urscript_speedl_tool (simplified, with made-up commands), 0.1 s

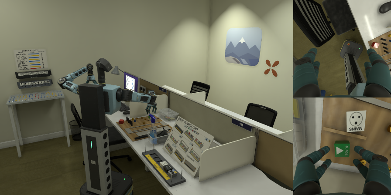R 35 845 2263, 0 100 0, -78 0 -62, 56, tips 18 -36 131, 19 36 131, -19 36 131, -19 -36 131. L -588 545 2239, 0 100 0, 100 0 -7, 112, tips 19 66 131, 19 -66 131, -19 -66 131, -19 66 131. Base. Camera 1672, -1 28 96, 100 2 0

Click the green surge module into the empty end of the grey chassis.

right: speedl(in_tool([0.001, -0.002, 0.079, 0.04, 0.08, 0.00]), a=5)
right: rq_move(127)
right: set_thumb([0.000, 0.000, 0.000])
right: set_index([0.000, 0.000, 0.000])
right: set_middle([0.000, 0.000, 0.000])
right: set_ring([0.000, 0.000, 0.000])
left: speedl(in_tool([0.000, 0.000, 0.000, 0.00, 0.00, 0.00]), a=5)
left: rq_move(0)
left: set_thumb([0.000, 0.000, 0.000])
left: set_index([0.000, 0.000, 0.000])
left: set_middle([0.000, 0.000, 0.000])
left: set_ring([0.000, 0.000, 0.000])
set_base([0.000, 0.000, 0.00])
